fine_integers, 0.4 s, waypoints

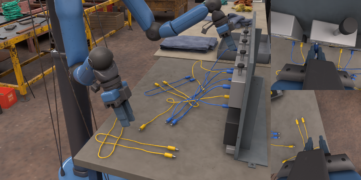R 405 -440 173, 37 -4 -93, -9 -100 1, 24. L 674 225 235, 48 -1 -87, -1 -100 0, 13. Base. Camera 732 -1136 681, -35 82 -46, 93 37 -4
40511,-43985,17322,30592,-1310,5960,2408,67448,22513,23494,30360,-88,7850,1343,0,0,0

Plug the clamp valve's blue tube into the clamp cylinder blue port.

40670,-43971,17231,30658,-1252,5975,2408,69498,22503,23497,30298,56,8169,41,-26,-1,3
